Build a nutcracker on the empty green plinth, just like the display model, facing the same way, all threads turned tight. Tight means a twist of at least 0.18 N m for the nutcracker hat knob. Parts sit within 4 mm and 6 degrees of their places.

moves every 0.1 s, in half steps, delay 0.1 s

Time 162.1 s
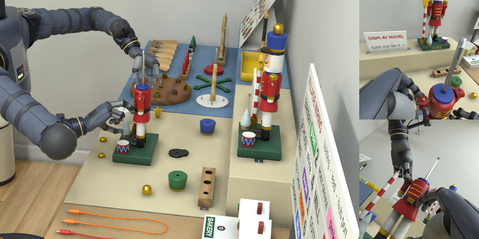C525 R471702681583544534540410516060t515509624i524584625m506584625r490540566l479539560e437675587 L485680702497579439400500506009t515471624i515438625m507457572r490460564l479461558e432657807

R500500504 Lt501490498m500500497r500500497
R499500503 Lt501491498m500500497r500500497l500500498
R499500503 Lm500500497r500500497l500500498
R499500503
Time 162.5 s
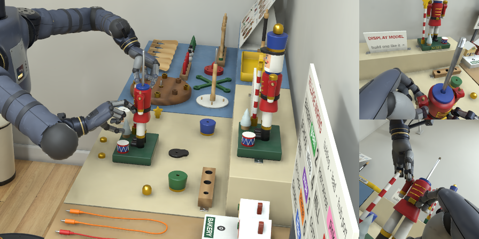C525 R472702682583544534540410516060t515509624i524584625m506584625r490540566l479539560e437675587 L485680702497579439400500506008t515470624i515437626m507457569r490460561l479460555e432657807

R499500503 Li502509497m500500497r500499497l500499498
R499500503
R500500504 Lm500500497r500499497l500499498
R499500503
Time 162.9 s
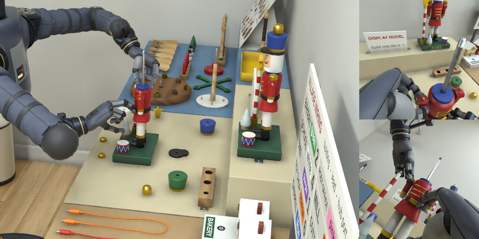C525 R471703682583544534540410516060t515509624i524584625m506584625r490540566l479539560e438676588 L485680702497579439400500506008t515470624i516437625m507457566r490459558l479459553e432657807

hold
Lm500499498r499499499l500499499
hold
hold
L500500500499500503500
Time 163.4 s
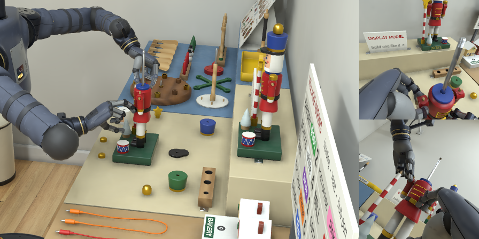C525 R471703683583544534540410516060t515509624i524584625m506584625r490540566l479539560e438676588 L485680702497579439400500506009t515470624i516437625m507456563r490458556l478458551e432657807

L500498500500500506500
R499498503 L500498500502500510500
Ri500500501 L502498499502500514500
R499500503 L502500499501502517500
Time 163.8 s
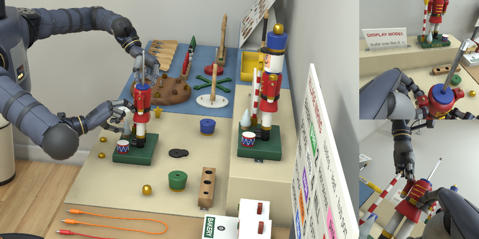C525 R471702683583544534540410516060t515509624i524584625m506584625r490540566l479539560e438676588 L485680702491579439400493505009t515470624i516437625m507456563r490458556l478458551e433656806

L500500500501502517500
L501500502503500516500
L501500502502500514500
Ri501501499 L500500500501500508500
